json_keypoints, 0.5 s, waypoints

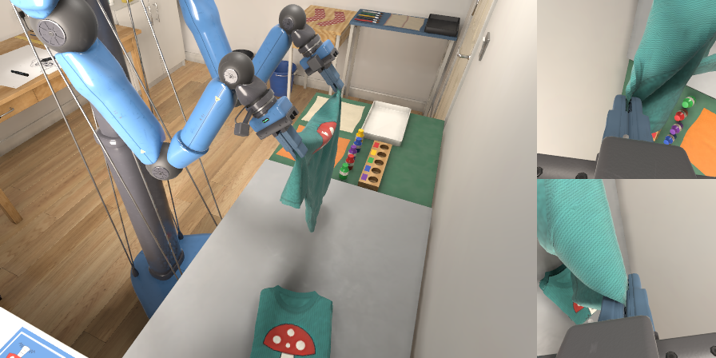R 530 -94 460, 67 0 -74, 74 0 67, 6. L 528 244 459, 67 0 -74, -74 -1 -67, 4. Base. Camera 712 -698 958, -29 67 -68, 92 40 1
{"right": {"points": [449.5, -94.9, 549.1, 520.0, -94.4, 451.1, 539.5, -94.2, 468.7]}, "left": {"points": [447.3, 243.5, 548.2, 518.9, 244.0, 451.2, 536.8, 244.2, 467.5]}, "base": [0.0, 0.0, 0.000]}

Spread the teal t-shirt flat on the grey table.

{"right": {"points": [448.1, -86.7, 562.3, 524.4, -84.0, 469.1, 538.7, -83.8, 483.0]}, "left": {"points": [444.6, 247.3, 517.0, 521.4, 239.7, 424.6, 535.7, 242.3, 438.4]}, "base": [-0.1, 0.0, 0.000]}
